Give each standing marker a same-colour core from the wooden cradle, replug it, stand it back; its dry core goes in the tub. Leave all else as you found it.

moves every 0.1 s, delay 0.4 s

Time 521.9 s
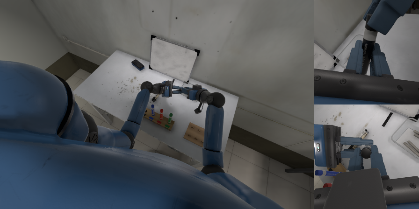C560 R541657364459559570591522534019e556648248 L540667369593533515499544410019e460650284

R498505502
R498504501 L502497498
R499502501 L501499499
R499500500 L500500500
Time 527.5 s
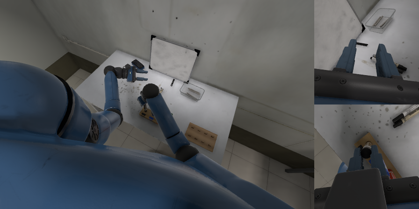C560 R480674351479593531583500556019e530638265 L484664397593533515499544410039e446641310

hold
R500500499500500500515
hold
hold
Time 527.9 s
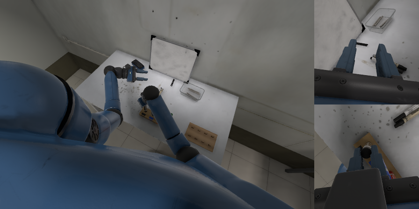C560 R480677352478592532583500556019e530639264 L484663397593533515499544410039e446641310

hold
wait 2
R500497500
R500493500
R500485500
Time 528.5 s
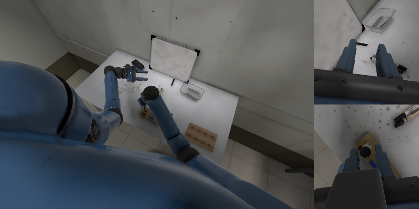C560 R480677351478592532583500556034e530639264 L484663397593533515499544410039e446641310

R501475500
R508474499
R519482498
R533490496
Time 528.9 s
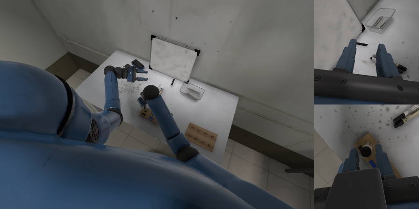C560 R480674351478592532583501556034e530639265 L484663397593533515499544410039e446641310

R544494495
R550497494
R552497494
R550497494
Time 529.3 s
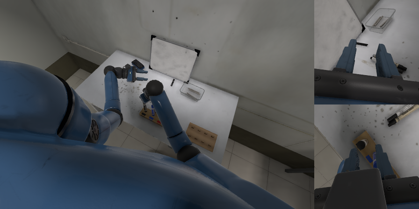C560 R486665351478592532583500556034e531639265 L484664397593533515499544410039e446641310

R548497495
R538498495
R524499497
R511499499
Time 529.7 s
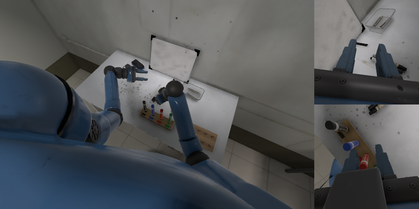C560 R510663348478592532583501556034e542644260 L484663397593533515499544410039e445641310

hold
hold
hold
hold
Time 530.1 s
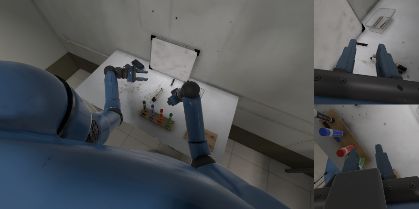C560 R522663346478592532583501556034e546645258 L484663397593533515499544410039e445641310

hold
hold
hold
hold
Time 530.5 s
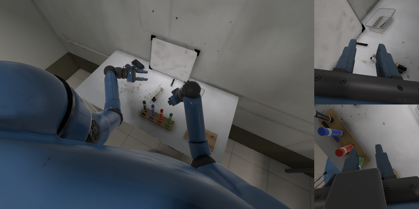C560 R522663346478592531583501556034e547645258 L484663397593533515499544410039e446641310

hold
hold
hold
hold
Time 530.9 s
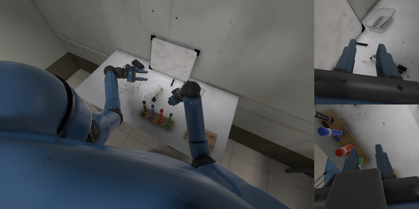C560 R522663346478592531583501556034e547645258 L484663397593533515499544410039e446641310

hold
hold
